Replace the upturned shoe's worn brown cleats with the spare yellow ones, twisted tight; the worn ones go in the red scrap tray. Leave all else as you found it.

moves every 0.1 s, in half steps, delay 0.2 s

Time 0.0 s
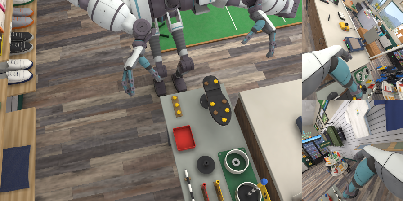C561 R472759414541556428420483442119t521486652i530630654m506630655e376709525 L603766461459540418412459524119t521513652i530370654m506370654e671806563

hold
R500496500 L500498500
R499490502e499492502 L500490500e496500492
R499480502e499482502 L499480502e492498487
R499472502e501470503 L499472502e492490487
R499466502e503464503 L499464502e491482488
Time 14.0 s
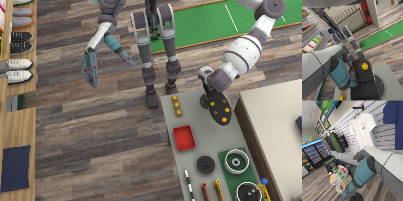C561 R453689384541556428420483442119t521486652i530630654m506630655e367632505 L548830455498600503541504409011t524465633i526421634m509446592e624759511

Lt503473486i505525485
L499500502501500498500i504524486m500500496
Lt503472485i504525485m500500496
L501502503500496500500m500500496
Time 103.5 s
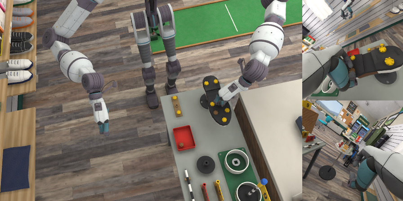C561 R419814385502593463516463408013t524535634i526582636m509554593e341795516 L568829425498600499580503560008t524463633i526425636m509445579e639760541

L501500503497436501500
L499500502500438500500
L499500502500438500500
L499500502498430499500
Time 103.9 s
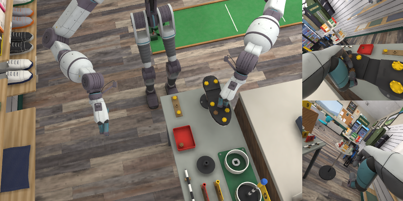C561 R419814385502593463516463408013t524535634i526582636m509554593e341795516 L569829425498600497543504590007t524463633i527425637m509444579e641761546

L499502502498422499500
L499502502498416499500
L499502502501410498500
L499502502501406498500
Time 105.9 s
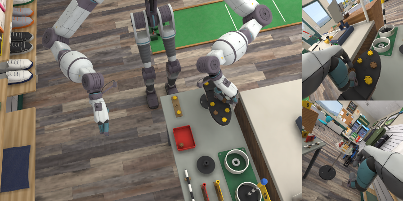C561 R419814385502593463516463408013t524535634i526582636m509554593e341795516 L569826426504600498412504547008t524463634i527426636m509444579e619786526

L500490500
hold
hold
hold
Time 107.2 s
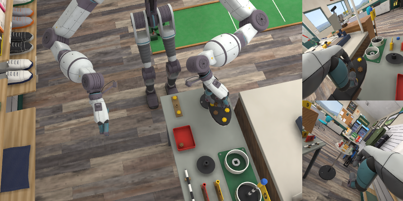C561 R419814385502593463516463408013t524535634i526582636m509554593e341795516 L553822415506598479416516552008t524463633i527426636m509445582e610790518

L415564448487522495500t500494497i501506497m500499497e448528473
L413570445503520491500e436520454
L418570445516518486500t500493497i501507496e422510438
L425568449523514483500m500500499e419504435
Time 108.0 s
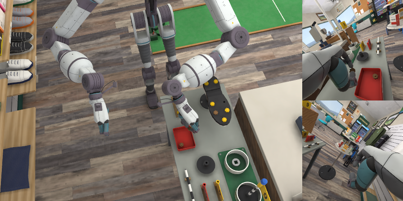C561 R419814385502593463516463408013t524535634i526582636m509554593e341795516 L520849394515597479434525571008t524463633i527426636m509444579e582797498

L491534495
L498520499500500500500t500494498
Lt500496499i501505498
Li501504498m500500501
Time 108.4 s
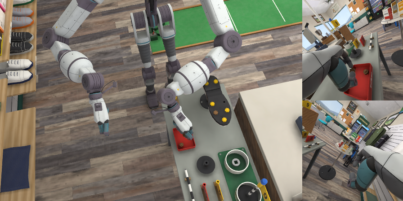C561 R419814385502593463516463408013t524535634i526582636m509554593e341795516 L516857392516597482436524573008t524463633i526426636m509444579e577798497

Lm500500502
L500504500m500501503
L502516501
L504532501
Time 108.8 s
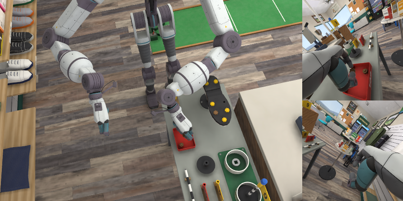C561 R419814385502593463516463408013t524535634i526582636m509554593e341795516 L516857391516597482436524573008t524463633i527426636m509445580e577798497

L504544501
L499544502e494510506
L499538502
L500524500
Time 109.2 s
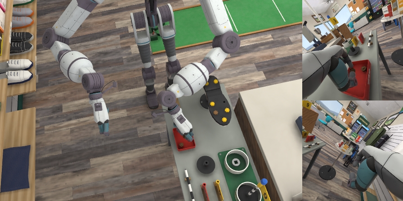C561 R419814385502593463516463408013t524535634i526582636m509554593e341795516 L517865392516597482436524573007t524463633i527426636m509445582e575801499

L500514500
hold
hold
Lt500497499i500503499
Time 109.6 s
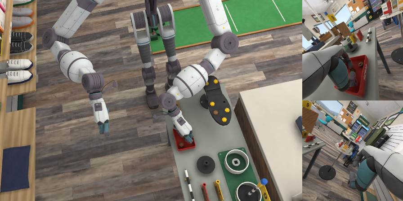C561 R419814385502593463516463408013t524535634i526582636m509554593e341795516 L517869392516597482436524573007t524463633i527426636m509445582e574802499

Lt500499500i500501500
Lt500501500i500499500
hold
Lt500501500i500498500
Lt500504500i499493499m500500505
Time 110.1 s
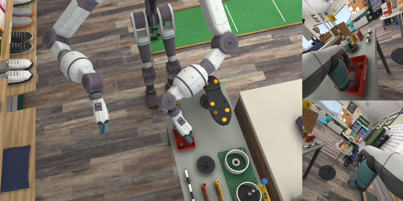C561 R419814385502593463516463408013t524535634i526582636m509554593e341795516 L517869392516597482436524573008t524464633i527425637m509445582e574802499

Lm500500507
Lt500502500m500500507
L500498500t500499500m500500505
L500494500t500498500m500500504
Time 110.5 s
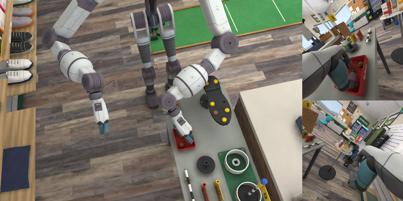C561 R419814385502593463516463408013t524535634i526582636m509554593e341795516 L517869392516597482436524573015t524467633i526419636m509446588e574802499

L500488500
L500480500
L499472502
L498466510
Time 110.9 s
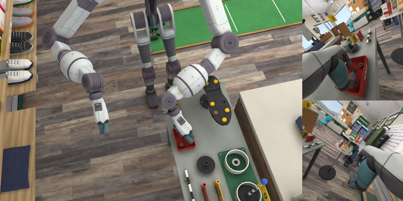C561 R419814385502593463516463408013t524535634i526582636m509554593e341795516 L517867392516597482436524573013t524466633i526418636m509446593e575801499

L498464523497500501500e523492506
L496468545493500508500e536502524
L493476566488498515500e544516543
L492490588487496519500e547526559
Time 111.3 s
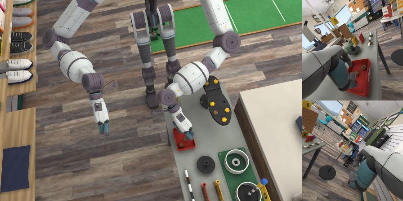C561 R419814385502593463516463408013t524535634i526582636m509554593e341795516 L516860395515597480436525572013t524465633i526418636m509446593e580801501

L488496598493496519500e543528564
L487502595510494512500e524522547
L487506584526494505500e503514520
L488512568532496501500e494510506
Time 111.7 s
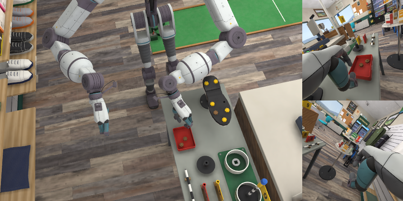C561 R419814385502593463516463408013t524535634i526582636m509554593e341795516 L514857414503596474431521569013t524465633i526418636m509446593e588806513

L489516555530496500500e489510502
L492518546522496499500
L495522537513498498500
L496524522
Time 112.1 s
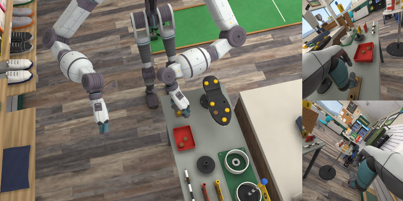C561 R419814385502593463516463408013t524535634i526582636m509554593e341795516 L511860429502600493428506570013t524465633i526418636m509446593e587808515

L498518510
L499512504
hold
hold
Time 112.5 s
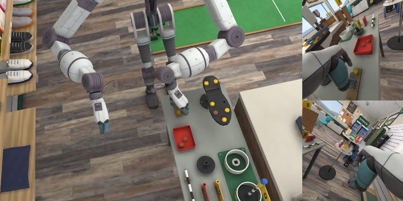C561 R419814385502593463516463408013t524535634i526582636m509554593e341795516 L510864433503600497428504569013t524465633i526418636m509446593e586810517

hold
L500508494
L498518489
L496518492
L499514497
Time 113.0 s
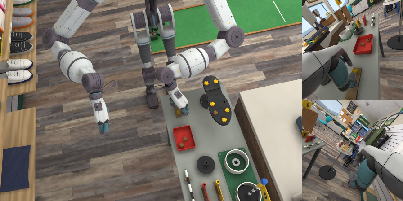C561 R419814385502593463516463408013t524535634i526582636m509554593e341795516 L511865432503600497428504569013t524465633i526418636m509446593e585810517

L500510500
hold
hold
hold
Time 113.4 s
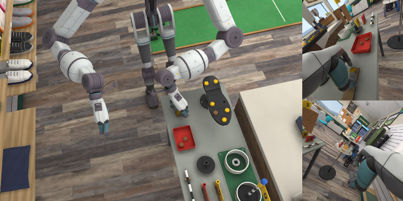C561 R419814385502593463516463408013t524535634i526582636m509554593e341795516 L510868432503600497428504569013t524465633i526418636m509446593e585811517

Lt500497500i500504500
Lt500496500i501505500
Li501505500
Lt500497500i501505500
Li500505500
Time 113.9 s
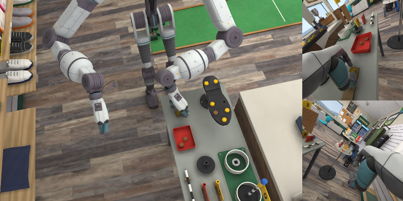C561 R419814385502593463516463408013t524535634i526582636m509554593e341795516 L510868432503600497428504569008t524462633i526422636m509446593e585811517

Lt500501499i500502499
L500502500t501498498i501504497m500500497
Lt501494497i501506496m500501496
L500498500t501493497i501507497m500500496
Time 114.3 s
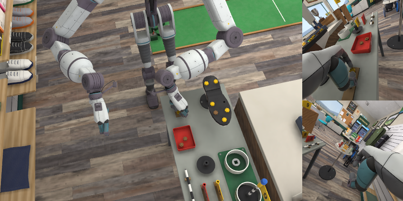C561 R419814385502593463516463408013t524535634i526582636m509554593e341795516 L510868432503600497428504569007t524463633i527425635m509446592e585811517

L500494500t501491497i501508497m500500496
L500490500m500500496e503492492
L500486500t501490496i502509496m500500496
L502480501m500500496
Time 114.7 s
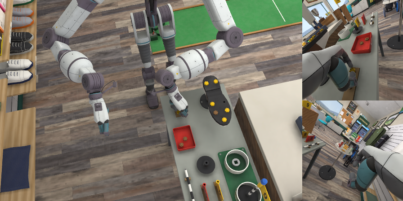C561 R419814385502593463516463408013t524535634i526582636m509554593e341795516 L510867432503600497428504569007t524463633i526425636m509446586e585810517

L504472499
L511458498498498499500m500500496
L522446499494496500500e524484498
L534438500485494501500e538480507
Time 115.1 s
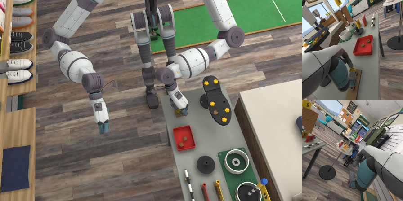C561 R419814385502593463516463408013t524535634i526582636m509554593e341795516 L511861432503600496428504569007t524463633i527425636m509446582e587809516

L545428499476492502500m500498498e546480519
L551424499471490502500e552482527
L558424499467490503500e555482530
L565422498470488502500e554478528
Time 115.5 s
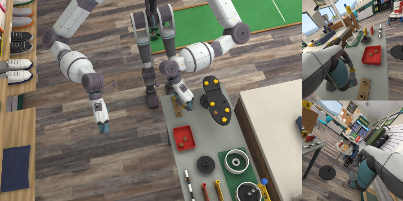C561 R419814385502593463516463408013t524535634i526582636m509554593e341795516 L520845431502598480424514563008t524463633i527425636m509444578e596804519

L574418495478486501500e549470522
L582420491494486500500e545462510
L587434489513486498500e537458496
L590450486526486499500e532458488
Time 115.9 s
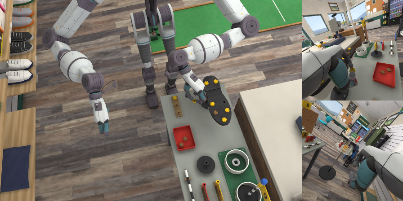C561 R419814385502593463516463409013t524535634i526582636m509554593e341795516 L536828429503594466418522553008t524463633i527425636m509444578e608798524

L591462484533488501500e528458487
L590482486533490501500e525466494
L586494486529492502500e525472501
L574506490520494503500e523478508
